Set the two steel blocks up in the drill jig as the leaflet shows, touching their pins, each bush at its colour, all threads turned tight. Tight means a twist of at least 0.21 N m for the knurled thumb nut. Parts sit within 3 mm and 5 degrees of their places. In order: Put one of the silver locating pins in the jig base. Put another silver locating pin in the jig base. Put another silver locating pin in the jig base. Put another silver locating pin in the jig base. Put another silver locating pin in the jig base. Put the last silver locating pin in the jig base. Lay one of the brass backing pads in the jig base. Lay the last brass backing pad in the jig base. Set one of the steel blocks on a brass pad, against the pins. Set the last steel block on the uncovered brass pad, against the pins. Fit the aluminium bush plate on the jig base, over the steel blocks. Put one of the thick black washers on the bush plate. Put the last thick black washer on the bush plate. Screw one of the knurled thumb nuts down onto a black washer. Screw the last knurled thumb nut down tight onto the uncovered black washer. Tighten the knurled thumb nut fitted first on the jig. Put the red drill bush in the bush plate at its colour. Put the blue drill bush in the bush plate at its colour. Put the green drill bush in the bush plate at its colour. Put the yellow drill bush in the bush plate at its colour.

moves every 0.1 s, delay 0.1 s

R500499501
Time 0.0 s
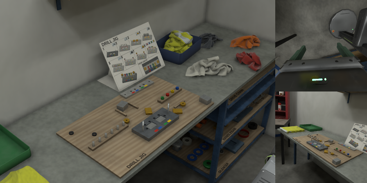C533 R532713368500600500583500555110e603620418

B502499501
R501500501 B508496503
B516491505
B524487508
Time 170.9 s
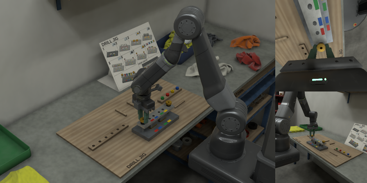C533 R506765591500600500554500416029e547629562

R501500500500550500500
R501500500500540500510
R501500500500523500509
hold
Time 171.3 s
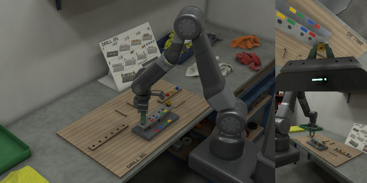C533 R506765591500600500487500401030e547629562

hold
R501500500500497500500
R500499500500481500500
R500499499500464500500
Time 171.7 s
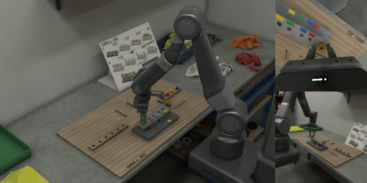C533 R506765591500600500491500400038e547629562

R500499499500452500500
R501499500500445500500
R501499500500443500500
R501499500500443500500
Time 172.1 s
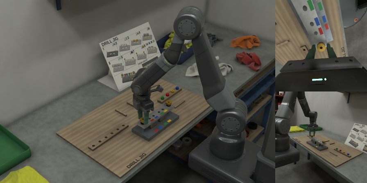C533 R506765591501600500570500428038e547629561

R501500500500442500500
R501500500500442500500
R501500500499442500500
R501499500499442500500
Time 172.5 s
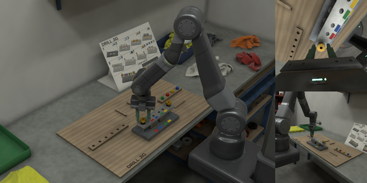C533 R506765591500600500600500497038e547629561

R501499500500442500500
R501499500500442500500
R501500500500443500500
R501500500500443500500
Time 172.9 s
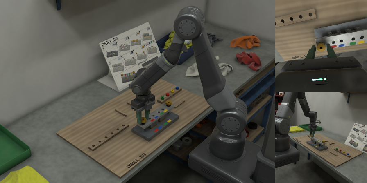C533 R506765591500600500566500575038e547629562

R501499499500442500500
R501499500500442500500
R501500500500442500500
R500500500500442500500
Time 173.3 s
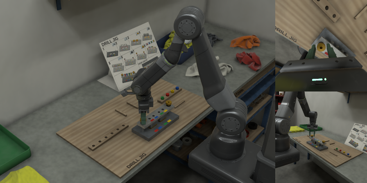C533 R506765591500600500473500596038e547629562

R501499500500442500500
R501499500500443500500
R501499500500443500500
R501500500500442500500
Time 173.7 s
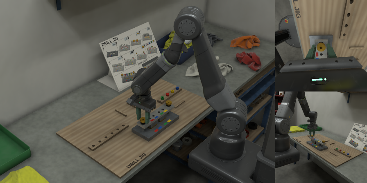C533 R506765591500600500409500541038e547629562

R501500500500442500500
R501499500500442500500
R501499499500442500500
R501499499500444500500
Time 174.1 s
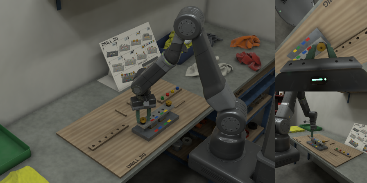C533 R506765591500600500410501456038e547629561

R501500500500451500500
R501500500499460500462
R501500500499475500500
R500499500500488501500
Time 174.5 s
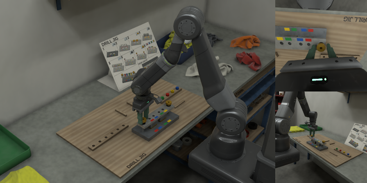C533 R506765591501600500450500413038e547629562

hold
R501499500500499500500
hold
hold
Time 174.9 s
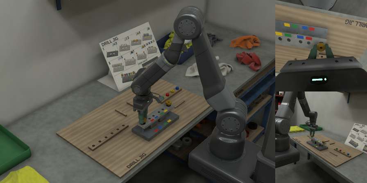C533 R506765591500600500454500411027e547629562

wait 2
R501500500500518500500
R501500500500538500500
R501500500500550500500
R501500499500555500500
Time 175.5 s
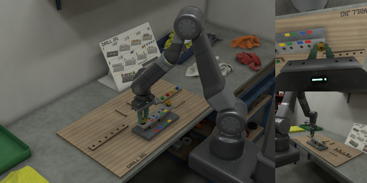C533 R506765591500600500418500443027e547629562

R501500499500557500500
R501500499500558500500
R501500499500559500500
R501500499500559500500
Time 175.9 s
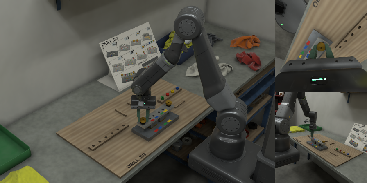C533 R506765591500600500404500526027e547629562

R501500499500558500500
R500500499500558500500
R500500499500558500500
R500500500500558500500
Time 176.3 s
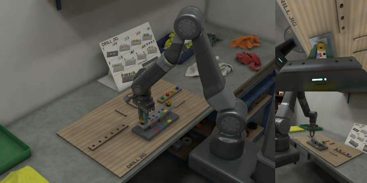C533 R506765591500600500459500591027e547629562

R500500500500558500500
R500500500500559500500
R500500500500559500500
R500500500500558500500
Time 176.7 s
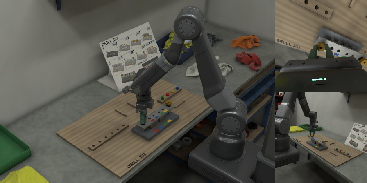C533 R506765591500600500535500594027e547629562

R500500500500558500500
R500500500500558500500
R500500500500558500500
R500500500500559500500
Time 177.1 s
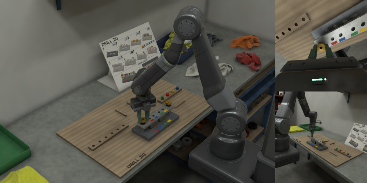C533 R506765591500600500598500522027e546629562

R500500500500559500500
R501500500500558500500
R501500500500558500500
R501500500500558500500
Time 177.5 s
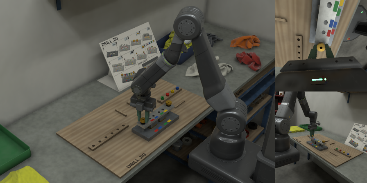C533 R506765591500600500585500447027e546629562

R501500500500558500500
R501500500500557500500
R501500500500550500500
R501500500500540500511
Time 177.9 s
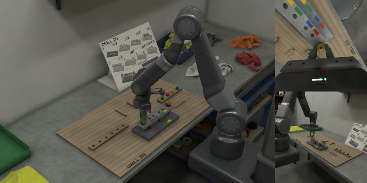C533 R505765591500600500515500401027e546629562

R501500500500523500500
hold
hold
hold
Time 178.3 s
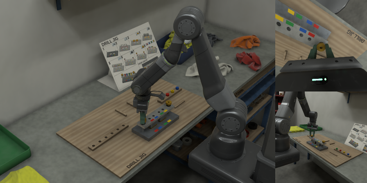C533 R506766591500600500487500401038e546629562

R501499500
R501499500500497500500
R501499500500482500500
R501499500500464500500
R501499500500452500500
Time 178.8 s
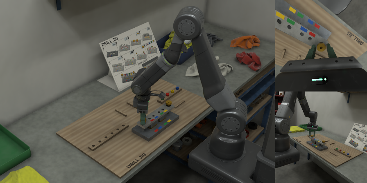C533 R506766591500600500498500400038e546629562

R501500500500446500500
R501500499500443500500
R501500499500442500500
R501499500500442501500
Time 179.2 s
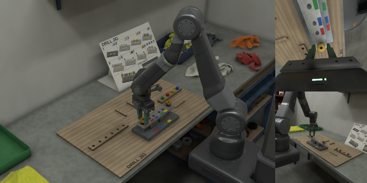C533 R506766591501600500570500429038e546629562

R501499500500442500500
R501499500500442500500
R500500500500442500500
R501500500500443500500
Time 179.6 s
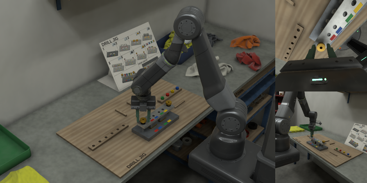C533 R506765591500600500600500509038e547629561

R501499500500443500500
R501499500500442500500
R501500500500442500500
R501500500500442500500
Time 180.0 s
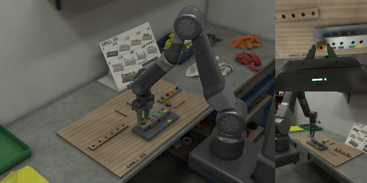C533 R506765591500600500557500582038e547629562

R501499500500442500500
R501499500500442500500
R501499500500442500500
R501500500500443500500
